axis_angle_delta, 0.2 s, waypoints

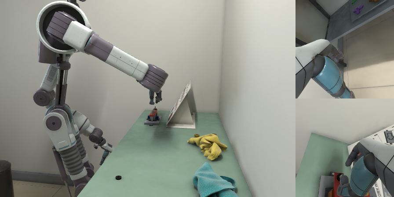R 548 285 887, -1 3 -100, 68 74 2, 17, tips 25 32 133, 25 84 135, 9 55 92. L 217 303 445, -6 16 -99, -100 -1 6, 119, tips 22 14 152, 30 -130 154, 6 -130 154. Camera 182 -1447 1281, 17 97 -20, 98 -18 0

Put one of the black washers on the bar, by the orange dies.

right position: -0.2 -0.6 0.0; gripper: 1.4; thumb: -0.1 0.3 0.0; index: 0.0 -0.3 0.0; middle: 0.0 0.0 0.0
left position: 0.0 0.0 0.0; thumb: 0.0 0.0 0.0
